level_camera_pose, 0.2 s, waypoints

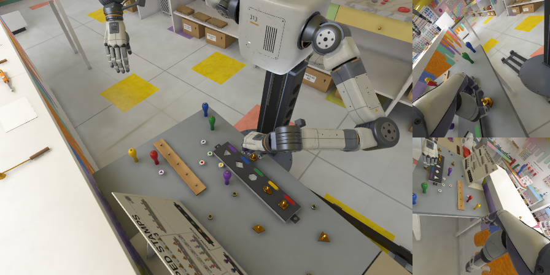R -327 525 826, 0 100 0, 7 0 -100, 96, tips 15 -12 123, 21 106 124, 4 106 125, -13 107 122, -28 104 102. L 140 745 531, -2 100 3, 68 4 -73, 13, tips 15 -27 125, 15 -67 126, 6 -43 74, -10 -40 66, -21 -39 59. Base. Camera 1638, -4 77 63, 100 5 0
R418631457500600500507500400096t500500500i500500500m500500500r500500500l500500500 L535686383498600503568504427013t500500500i500500500m500500500r500500500l500500500 B500500500

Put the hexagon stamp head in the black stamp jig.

L535689383497600503569504427013i500501500
